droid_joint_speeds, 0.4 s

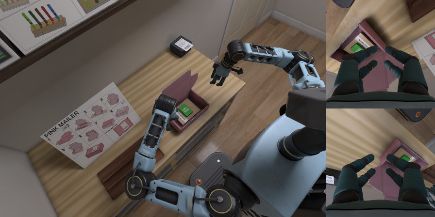R joints 49 61 -43 121 77 -95 -73, 442 -228 995, 16 14 -98, -54 84 3, 25, tips 19 -21 131, 19 20 131, -19 20 131, -19 -20 131. L joints 65 37 -64 110 67 -95 -65, 473 97 978, 18 -12 -98, 64 77 2, 17, tips 18 17 130, 19 -15 129, -19 -15 129, -19 16 129. Torso joints 719. Base. Camera 177 306 1774, 38 -25 -89, -67 -74 -8

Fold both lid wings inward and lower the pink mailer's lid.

[0.29, -0.32, 0.01, -0.72, 0.34, -0.07, -1.63, 0.77, 0.000, 0.000, 0.000, 0.000, 0.000, 0.000, 0.000, 0.000, 0.000, 0.000, 0.000, 0.000, 0.15, -0.07, 0.17, -0.60, 0.52, 0.06, -1.68, 0.77, 0.000, 0.000, 0.000, 0.000, -0.002, 0.002, 0.000, -0.002, 0.002, 0.000, -0.001, 0.003, 0.000, 0.000, 0.000, 0.000]
